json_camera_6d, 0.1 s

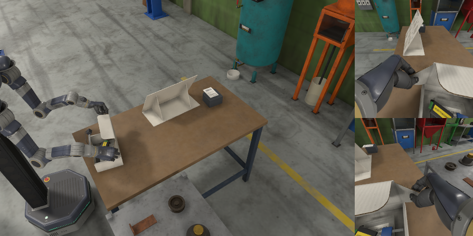R -369 195 1537, 14 19 97, 99 7 -15, 0, tips 16 44 122, 21 55 125, 4 57 125, -13 54 121, -28 55 110. L -478 -14 1760, 47 84 28, -66 55 -51, 0, tips 15 -40 124, 17 -52 125, 4 -52 125, -13 -50 123, -27 -49 109. Base. Camera 2186, -4 -72 -69
{"right": {"position": [-0.369, 0.195, 1.537], "rotation": [0.098, -0.979, 0.181, 0.985, 0.070, -0.155], "gripper": 0.000, "thumb": [0.016, 0.044, 0.122], "index": [0.021, 0.055, 0.125], "middle": [0.004, 0.057, 0.125], "ring": [-0.013, 0.054, 0.121], "little": [-0.028, 0.055, 0.110]}, "left": {"position": [-0.478, -0.014, 1.760], "rotation": [0.582, -0.052, -0.812, -0.663, 0.547, -0.510], "gripper": 0.000, "thumb": [0.015, -0.040, 0.124], "index": [0.017, -0.052, 0.125], "middle": [0.004, -0.052, 0.125], "ring": [-0.013, -0.050, 0.123], "little": [-0.027, -0.049, 0.109]}, "base": [0.000, 0.000, 0.000]}

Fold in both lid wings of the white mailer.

{"right": {"position": [-0.382, 0.195, 1.553], "rotation": [0.231, -0.961, 0.152, 0.951, 0.189, -0.246], "gripper": 0.000, "thumb": [0.018, 0.062, 0.113], "index": [0.020, 0.042, 0.119], "middle": [0.005, 0.051, 0.122], "ring": [-0.012, 0.051, 0.120], "little": [-0.028, 0.055, 0.110]}, "left": {"position": [-0.481, 0.005, 1.755], "rotation": [0.670, -0.123, -0.732, -0.539, 0.598, -0.594], "gripper": 0.000, "thumb": [0.018, -0.067, 0.111], "index": [0.019, -0.036, 0.119], "middle": [0.004, -0.046, 0.122], "ring": [-0.012, -0.045, 0.120], "little": [-0.027, -0.049, 0.109]}, "base": [0.000, 0.000, 0.000]}
